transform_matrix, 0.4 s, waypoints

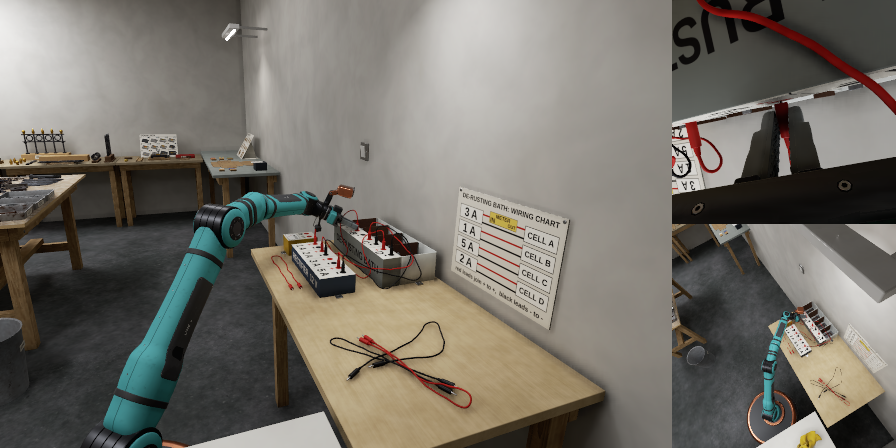R 1011 444 131, 78 -47 -42, 52 86 1, 10. Camera 76 -890 619, 51 81 -28, 85 -53 1
matrix: -0.358 0.518 0.777 1.011 0.222 0.855 -0.468 0.444 -0.907 0.005 -0.422 0.131; gripper: 0.010

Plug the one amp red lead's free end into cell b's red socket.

matrix: -0.369 0.520 0.770 1.012 0.225 0.854 -0.469 0.444 -0.902 0.000 -0.432 0.121; gripper: 0.000
